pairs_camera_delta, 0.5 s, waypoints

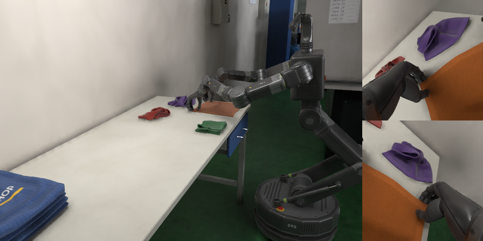R 197 -148 2175, 3 94 33, -89 -12 44, 26, tips 15 27 125, 21 68 125, 4 67 126, -12 68 121, -28 70 109. L 93 -78 1985, 3 94 33, 89 13 -44, 25, tips 15 -26 125, 21 -67 126, 4 -67 125, -12 -68 122, -28 -70 109. Base. Camera 1405, -3 -94 -33

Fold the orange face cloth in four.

R: position x=+5 y=+3 z=-1 rotation rx=+0.0 ry=+0.0 rz=-0.1 grip=-14 thumb thumb_x=+1 thumb_y=+8 thumb_z=-1 index index_x=+0 index_y=-7 index_z=+0 middle middle_x=+0 middle_y=-9 middle_z=-1 ring ring_x=+0 ring_y=-6 ring_z=+0 little little_x=+0 little_y=-8 little_z=+0 | L: position x=+4 y=+4 z=-2 rotation rx=-0.1 ry=+0.0 rz=+0.0 grip=-15 thumb thumb_x=+0 thumb_y=-9 thumb_z=-1 index index_x=+0 index_y=+10 index_z=-1 middle middle_x=+0 middle_y=+7 middle_z=+0 ring ring_x=+0 ring_y=+8 ring_z=+0 little little_x=+0 little_y=+8 little_z=+0 | base forward=+0 left=+0 turn_left=+0.0
